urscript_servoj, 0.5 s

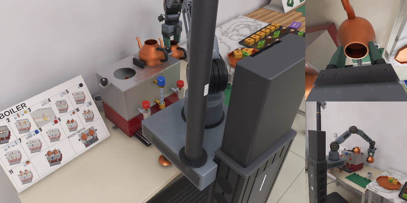R joints 28 39 85 0 56 -33, 521 -248 978, 0 0 -100, 9 -100 0, 60. Torso joints 544. Base. Camera -422 564 1604, 63 -45 -63, -61 -79 -5
servoj([0.4931, 0.6868, 1.4854, -0.0031, 0.9715, -0.5798])
rq_move(91)
set_torso([0.544])
set_base([0.000, 0.000, 0.0000])

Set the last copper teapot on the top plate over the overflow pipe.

servoj([0.4295, 0.4353, 1.4707, -0.0028, 1.2382, -0.5172])
rq_move(117)
set_base([0.000, 0.000, -0.0001])
